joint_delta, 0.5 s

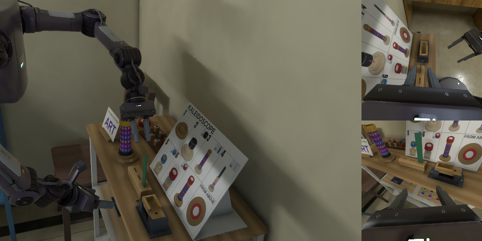R joints 41 90 -113 119 26 4 -127, 349 -272 92, 65 50 -57, 60 -80 0, 76. L joints 85 19 -100 90 -41 3 -101, 496 -128 210, 8 -60 -79, -99 -14 0, 28. Torso joints 824. Base. Camera 321 -1209 818, 24 87 -44, 97 -24 6

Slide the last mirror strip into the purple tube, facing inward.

L497470503476500496506500 B500500500
